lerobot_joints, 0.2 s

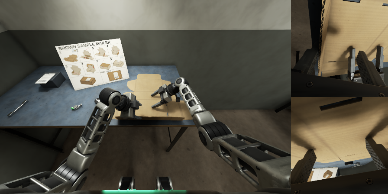R joints 36 5 -14 57 57 -85 98, 527 -53 18, 0 72 -70, -100 1 0, 90. L joints 11 5 -24 115 26 -95 119, 406 35 76, 28 -44 -86, 95 -1 31, 65. Torso joints 448. Base. Head 0 49. Camera 117 0 518, 66 0 -75, 0 -100 0
{"right_j1.pos": 36.3, "right_j2.pos": 4.8, "right_j3.pos": -13.9, "right_j4.pos": 57.2, "right_j5.pos": 57.2, "right_j6.pos": -84.8, "right_j7.pos": 97.9, "right_grip.pos": 81, "left_j1.pos": 11.3, "left_j2.pos": 5.4, "left_j3.pos": -23.6, "left_j4.pos": 115.3, "left_j5.pos": 25.8, "left_j6.pos": -95.2, "left_j7.pos": 118.9, "left_grip.pos": 59, "t1.pos": 447.5, "forward.pos": 0.0, "left.pos": 0.0, "turn_left.pos": 0.0, "pan.pos": -0.1, "tilt.pos": 48.6}

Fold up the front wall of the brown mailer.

{"right_j1.pos": 36.3, "right_j2.pos": 4.8, "right_j3.pos": -14.2, "right_j4.pos": 56.4, "right_j5.pos": 56.8, "right_j6.pos": -84.4, "right_j7.pos": 97.5, "right_grip.pos": 81, "left_j1.pos": 19.0, "left_j2.pos": 2.7, "left_j3.pos": -21.0, "left_j4.pos": 103.9, "left_j5.pos": 30.0, "left_j6.pos": -99.5, "left_j7.pos": 118.7, "left_grip.pos": 58, "t1.pos": 447.2, "forward.pos": 0.0, "left.pos": 0.0, "turn_left.pos": 0.0, "pan.pos": 0.1, "tilt.pos": 48.6}
